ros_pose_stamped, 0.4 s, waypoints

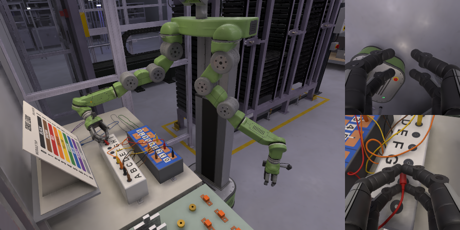R 618 -173 951, -9 79 -61, 99 12 0, 0, tips 19 -6 146, 18 5 146, -18 10 146, -18 -8 146. L 4 489 670, 0 1 -100, 89 47 0, 24, tips 18 20 146, 18 -20 147, -18 -20 147, -18 20 147. Base. Camera 917 777 1586, -56 -67 -49, -75 66 -6
right_pose: {position: {x: 0.6183, y: -0.1730, z: 0.9514}, orientation: {x: -0.595, y: -0.672, z: -0.293, w: 0.329}}
right_gripper: {position: 0.0000}
right_thumb: {thumb_x: 0.0185, thumb_y: -0.0062, thumb_z: 0.1460}
right_index: {index_x: 0.0184, index_y: 0.0051, index_z: 0.1459}
right_middle: {middle_x: -0.0184, middle_y: 0.0096, middle_z: 0.1462}
right_ring: {ring_x: -0.0184, ring_y: -0.0083, ring_z: 0.1463}
left_pose: {position: {x: 0.0039, y: 0.4894, z: 0.6697}, orientation: {x: -0.517, y: -0.856, z: -0.003, w: 0.003}}
left_gripper: {position: 0.0235}
left_thumb: {thumb_x: 0.0185, thumb_y: 0.0198, thumb_z: 0.1465}
left_index: {index_x: 0.0184, index_y: -0.0197, index_z: 0.1466}
left_middle: {middle_x: -0.0184, middle_y: -0.0198, middle_z: 0.1466}
left_ring: {ring_x: -0.0184, ring_y: 0.0197, ring_z: 0.1466}
base: {forward: 0.0000, left: 0.0000, turn_left: 0.000}

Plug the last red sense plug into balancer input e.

right_pose: {position: {x: 0.6188, y: -0.1449, z: 0.9721}, orientation: {x: -0.518, y: -0.794, z: -0.173, w: 0.265}}
right_thumb: {thumb_x: 0.0185, thumb_y: 0.0017, thumb_z: 0.1418}
right_index: {index_x: 0.0184, index_y: -0.0067, index_z: 0.1398}
right_middle: {middle_x: -0.0184, middle_y: -0.0032, middle_z: 0.1411}
right_ring: {ring_x: -0.0184, ring_y: 0.0046, ring_z: 0.1405}
left_pose: {position: {x: 0.0039, y: 0.4893, z: 0.6697}, orientation: {x: -0.517, y: -0.856, z: -0.002, w: 0.003}}
left_gripper: {position: 0.0233}
left_index: {index_x: 0.0184, index_y: -0.0196, index_z: 0.1466}
left_middle: {middle_x: -0.0184, middle_y: -0.0197, middle_z: 0.1465}
left_ring: {ring_x: -0.0184, ring_y: 0.0194, ring_z: 0.1465}
base: {forward: 0.0002, left: -0.0001, turn_left: 0.000}
